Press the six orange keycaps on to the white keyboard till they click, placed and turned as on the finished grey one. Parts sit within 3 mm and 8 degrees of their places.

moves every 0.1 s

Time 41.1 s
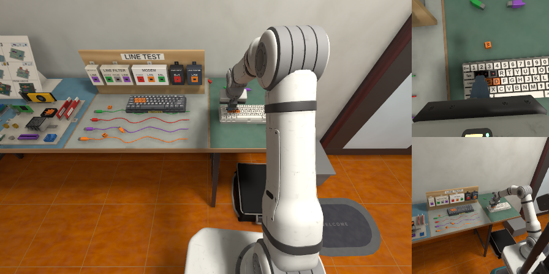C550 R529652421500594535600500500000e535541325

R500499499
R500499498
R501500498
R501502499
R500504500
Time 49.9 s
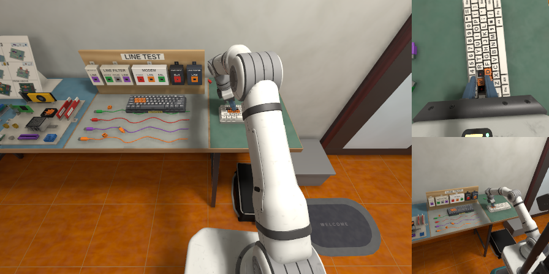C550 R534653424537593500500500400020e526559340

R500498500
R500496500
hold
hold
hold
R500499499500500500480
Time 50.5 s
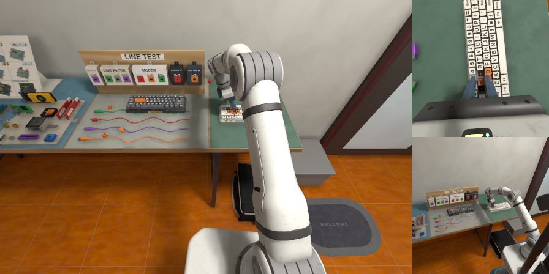C550 R534652424537593500500500400020e526558340

hold
hold
hold
hold
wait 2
R499499500
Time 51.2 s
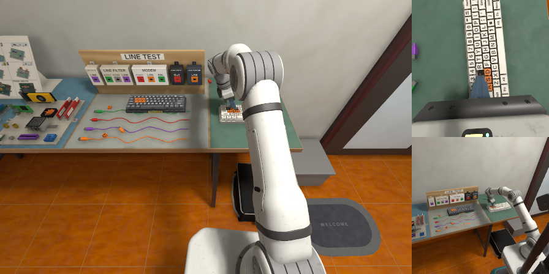C550 R534652423537593500500500400000e526558339

R499500500
R499502500
R500505500
R500506500
R501507500
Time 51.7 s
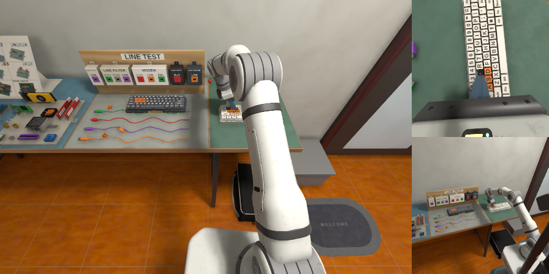C550 R534653423537593500500500400000e526559340

R501509500
R502512500
R503514500
R503514499
hold
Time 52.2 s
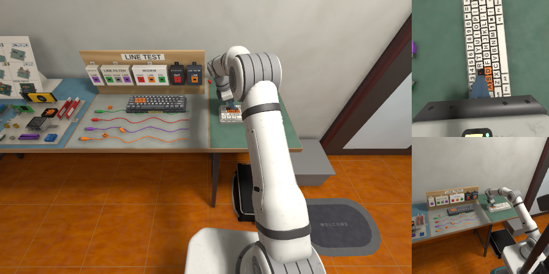C550 R534654424537593501500501400000e526559341

hold
R503508499
R503501499
R502488499499499500500
R497474498500497500500
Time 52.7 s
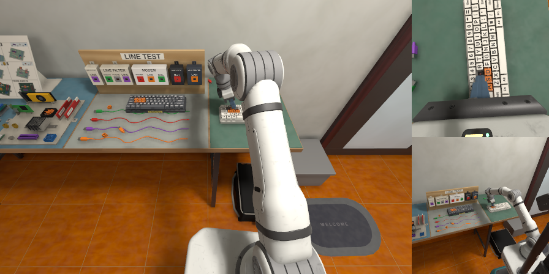C550 R534651423537593500501500400000e526558339

R480471495500491500500
R464479492500483499527
R449489489500476499500
R440495487500471500500
R436499486500469500500
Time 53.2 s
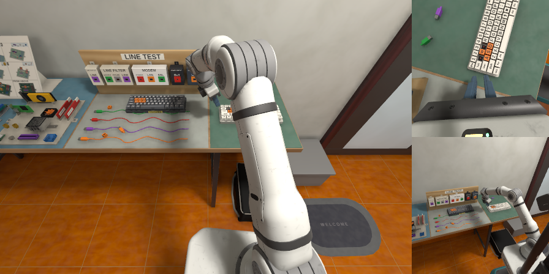C550 R513643419535593513535500406016e518549330

R436500486500469500500
R436500486500469500500
R435500486499469501500
R434500486499469501500
R435499486500469501500
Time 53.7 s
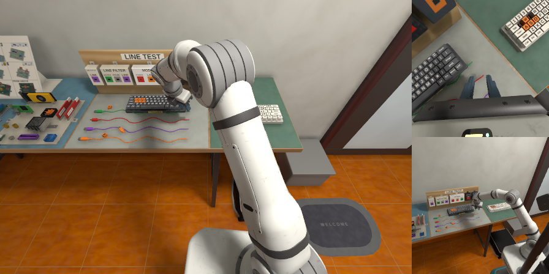C550 R474643411520593531585500447027e505546321

R435499485500469500500
R434500485500469500500
R434501485500469501500
R435500484500469501500
R435500484500469500500
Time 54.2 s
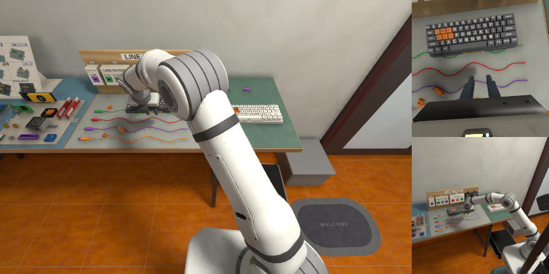C550 R442643403501593537600500497027e494548315

R434500484500469500500
R434500484500469501500
R435500484500469501500
R435505483500469500500
R436511483500470500500
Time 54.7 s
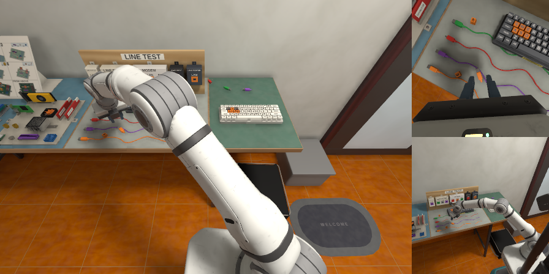C550 R406644394481593532585499553027e481558315

R444516486500473501500
R456518489500478501500
R472514493500486500500
R486508496500493500500
R495503499
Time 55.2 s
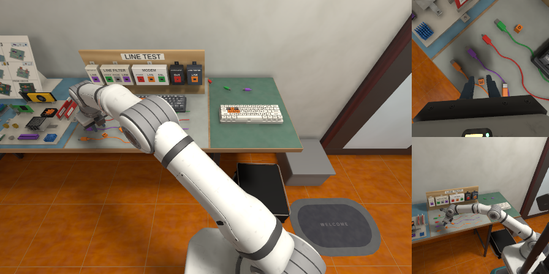C550 R385651388471593523561499579027e471572317

hold
hold
hold
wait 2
R502504499500497500500
R503509499500494500500
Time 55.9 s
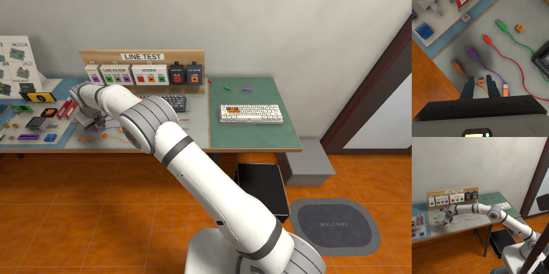C550 R385652388471593523560500580027e471572317

R503515499499494500500
R502519499499496500500
R501515500500498500500
R501508500
R501503500
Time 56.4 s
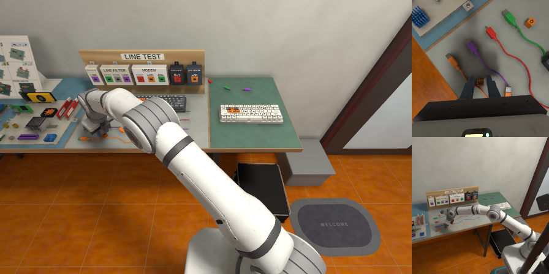C550 R386659388469593520555500584027e471574318

hold
R500500500500500500486
hold
hold
hold
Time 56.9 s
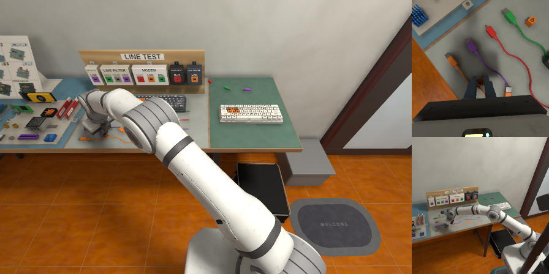C550 R386660388469593520555500584015e471574318

hold
hold
R500493500500500500497
R503486501500502500500
R515475504500507500500
R529468507500513500500
